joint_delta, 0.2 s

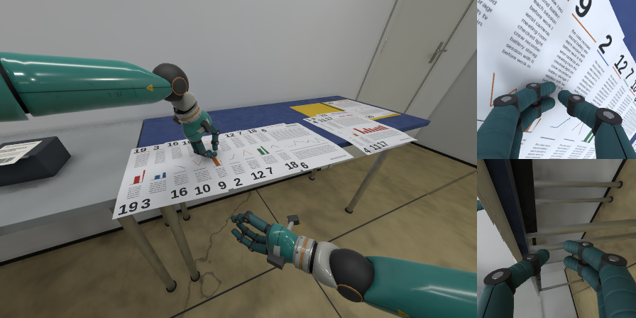R joints 33 33 -69 77 -139 -18 -4, 430 1 674, 54 81 -25, -13 -22 -97, 17, tips 0 -18 145, 12 17 147, -12 17 147. L joints 67 29 -55 61 -122 58 9, 637 84 770, 36 -24 -90, 76 -49 43, 2, tips 0 10 145, 12 -9 146, -12 -9 147. Torso joints 473. Base. Head 0 35. Camera 196 0 1042, 82 0 -57, 0 -100 0

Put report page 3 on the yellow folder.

R557446477415503493534499i500500500m500501499 L500500500500499499500501t500500500i500500499m500499501 B500500500
